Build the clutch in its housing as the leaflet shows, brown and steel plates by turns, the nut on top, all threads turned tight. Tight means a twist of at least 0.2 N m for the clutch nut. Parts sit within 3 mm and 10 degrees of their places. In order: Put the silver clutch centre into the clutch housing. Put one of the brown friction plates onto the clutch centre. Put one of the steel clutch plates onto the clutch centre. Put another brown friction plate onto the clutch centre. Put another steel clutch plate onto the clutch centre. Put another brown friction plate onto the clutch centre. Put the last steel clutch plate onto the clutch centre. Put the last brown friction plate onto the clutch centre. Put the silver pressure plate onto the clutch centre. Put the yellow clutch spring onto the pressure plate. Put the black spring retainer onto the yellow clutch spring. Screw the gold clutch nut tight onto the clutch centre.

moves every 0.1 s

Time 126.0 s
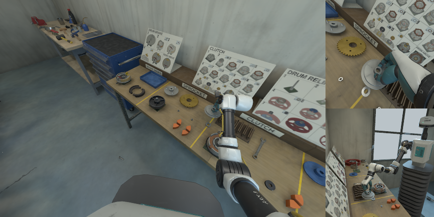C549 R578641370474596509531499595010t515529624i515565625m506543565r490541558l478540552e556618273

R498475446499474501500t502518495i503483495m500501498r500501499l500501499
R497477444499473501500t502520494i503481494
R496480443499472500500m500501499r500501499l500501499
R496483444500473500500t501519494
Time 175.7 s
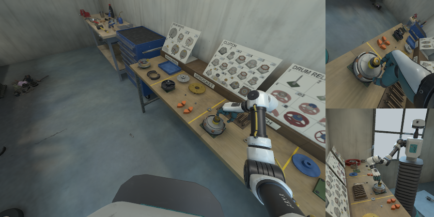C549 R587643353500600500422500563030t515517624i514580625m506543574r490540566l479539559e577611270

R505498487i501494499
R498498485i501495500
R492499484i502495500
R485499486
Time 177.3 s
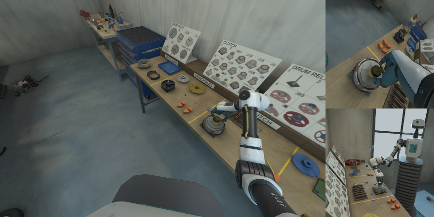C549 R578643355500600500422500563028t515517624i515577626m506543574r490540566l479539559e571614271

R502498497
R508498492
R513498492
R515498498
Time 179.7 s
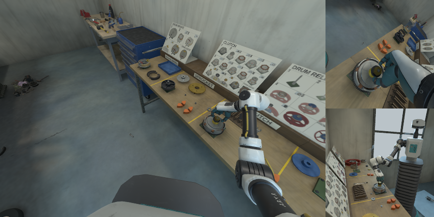C549 R578642355500600500423500563027t515517624i515576626m506543574r490540566l479539559e571614271

R499499501500510500500
R499499500500511500500t500505500i500495500
R499499499500509500500t500504500i500494500
Rt500504500i500494500
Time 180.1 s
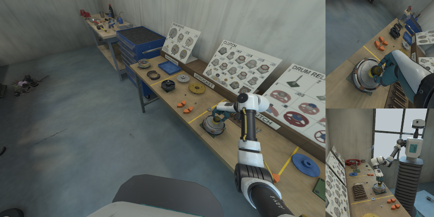C549 R578643355499600500432500573017t515523624i515569626m506543574r490540566l479539559e571616268

Ri500494500
Rt500504500i500494500
Rt500504500i500499499
R499498499t499500500i500497499
Rt500511497i502485496m500500499r500500499l500500499
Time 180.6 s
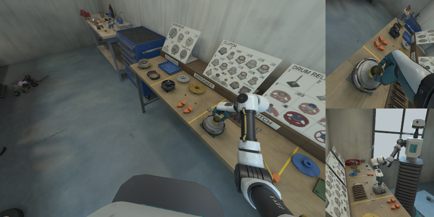C549 R578643355500600500432500573013t515526624i515566626m506543574r490540566l479539559e570616268

Rt502524492i504473490m500500497r500500497l500500497
Rt503532487i506466484m500500497
Rt503532487m500500497r500500497l501500497
R499498499500502499500t503532487i506467485m500500497r500500497
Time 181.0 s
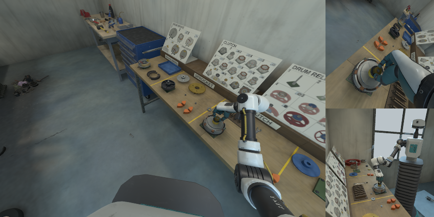C549 R578643355499600500432500574010t516528624i515564625m506543570r490540562l479540556e571616268

R499498499500508499500m500500497r500500497l501501498
R499499499500516500500m500500497r500500497l500500498
R499499498500527500500
R500499499500535500500t505532487m500500497r500501497l500500498
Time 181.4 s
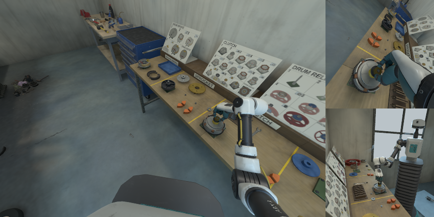C549 R578643355499600500456499590010t512528624i517563626m506543567r491540559l479540554e568619265

R500499499500538499500
R500499499499539499500
R500499499499540499500t508532487m500501498r499501499l500501499
R500499499499540499500
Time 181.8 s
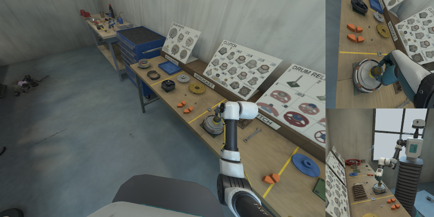C549 R578643355499600500510500600010t512528624i517563626m506544564r490541557l479541552e556625262

R500499498500539499500t510532487r499501499l500501499
R500499498500539499500
R499499498499539499500
R499499498499540499500t510532487i504468485m500501499r500501499
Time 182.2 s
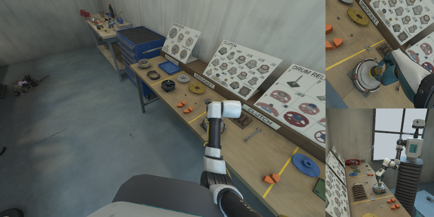C549 R579643355499600501560500580010t512528624i517563626m506545563r490542556l478541551e542625265

R499499498499540499500
R499499498499540500500
R499499498499540500500t511533486r500501500
R499498498499539500500
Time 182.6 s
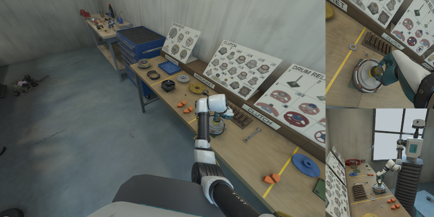C549 R579643355500600501593500536011t512528624i517563625m506545562r490543556l478541551e534621271

R499498498499536500500
R498498498499531500500
R498498498499526500500t513533486
R498498498499520500500
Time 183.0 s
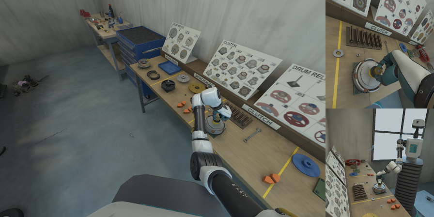C549 R579643355501600500600499496011t511528624i517563625m506545562r490543556l478541551e533615279

R498498498500514501500
R498498499500509501500
Rt515533486
hold
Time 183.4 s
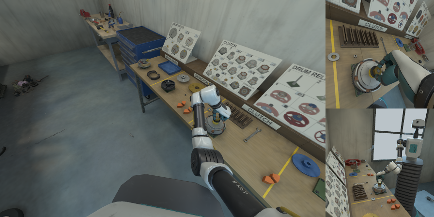C549 R578643355501600500599499486011t512528624i517563625m506545562r490543556l478541551e534613282

hold
R498498499t508518495i502483494
R498497499t499500500i500499500
Rt499498500i500502500
Rt499496500i499503500
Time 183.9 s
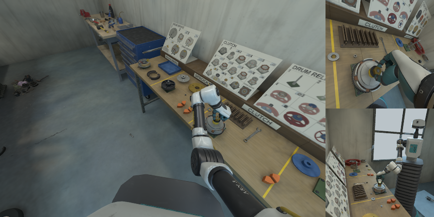C549 R578643355500600500599500486014t512527624i517566626m506545562r490543556l478541551e534613282

Rt501491499i500509499m500499503r500499502l500499501
R499497499t502482500i499521499m500498507r500500504l501497503
R499493499t503486500i499518499m500498507r500499504l501498505
R500489499i499509500m500499507r500497504l500499503
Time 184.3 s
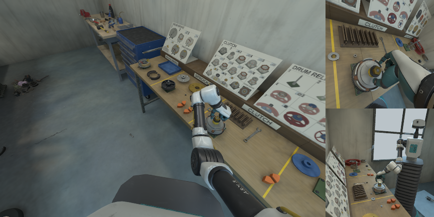C549 R578642355500600500599500485037t514511624i516584625m506543569r490542560l479539554e534613283

R502482497i499500500m500500505r500498504l500500502
R506477493500498500500r500499505l500500502
R515475483500493500500
R525478472500488500500m500500501l501500502
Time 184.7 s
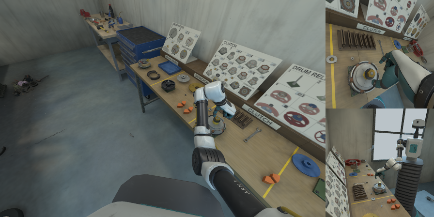C549 R582634352500600500599500490040t515509624i515585625m506543573r490540565l478539557e536613282

R534481463500485500500l501500502
R539482459500483500500
R540482458500483499500l500500501
R540482459500483499500
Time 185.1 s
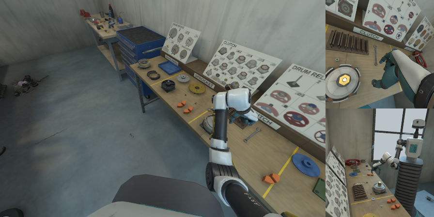C549 R597627336500600501599500512040t515509624i515584625m506543574r490540566l479539559e550622270

R539483460499483500500
R536484462499484500500
R526486471500488500500
R516490481500492500500
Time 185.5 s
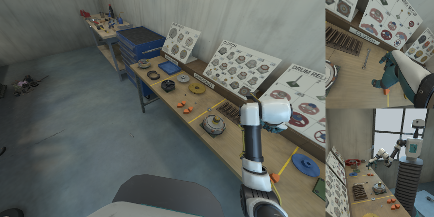C549 R611621322500600500594500533040t515509624i515584625m506543574r490540566l479539559e574622252

R506494491
hold
hold
hold
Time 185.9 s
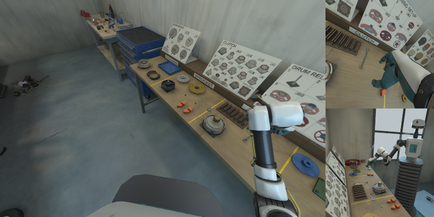C549 R613620319500600500593500536040t515509624i515584625m506543574r490540566l479539559e580621248

hold
hold
hold
hold
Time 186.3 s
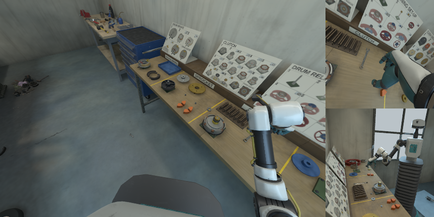C549 R613620319500600500593500536040t515509624i515584625m506543574r490540566l479539559e580621248

hold
hold
hold
hold
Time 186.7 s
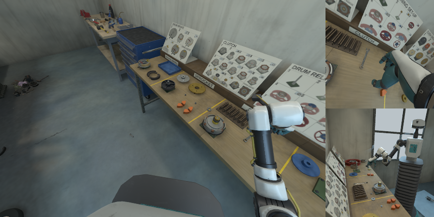C549 R613620319500600500593500536040t515509624i515584625m506543574r490540566l479539559e580621248

hold
hold
hold
hold
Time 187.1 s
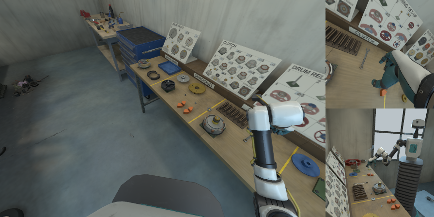C549 R613620319500600500593500536040t515509624i515584625m506543574r490540566l479539559e580621248

done
